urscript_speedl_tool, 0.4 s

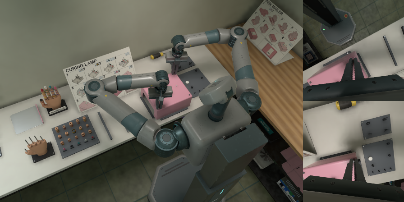R 200 1339 1153, 0 100 0, 99 0 10, 7. L 98 1339 883, 1 100 -1, -99 1 -14, 8. Base. Camera 1464, 3 82 57, 100 -4 0

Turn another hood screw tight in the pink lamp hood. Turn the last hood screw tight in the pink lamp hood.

speedl(in_tool([0.000, 0.001, 0.000, 0.00, -0.01, -0.42]), a=5) # right
rq_move(255) # right
speedl(in_tool([0.000, 0.000, 0.000, 0.00, 0.00, 0.00]), a=5) # left
rq_move(255) # left
set_base([0.000, 0.000, 0.000])
